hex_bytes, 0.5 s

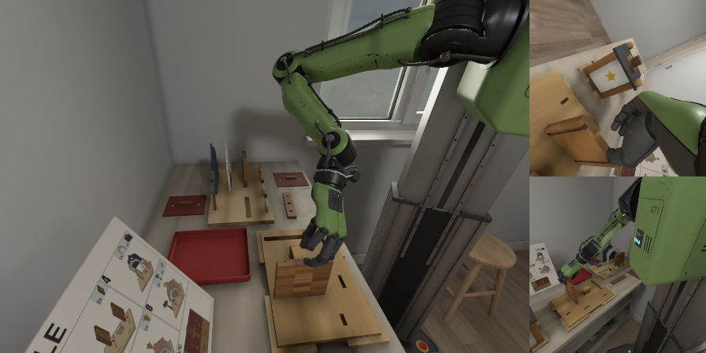R 103 370 344, -44 89 -7, 17 0 -99, 29, tips 15 25 124, 24 69 126, 7 68 125, -10 41 66. Base. Camera 536, 2 50 87, 100 -4 0

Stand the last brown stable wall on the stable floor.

7827FC70A800800800B31800800800800800800800800800800800800800800800
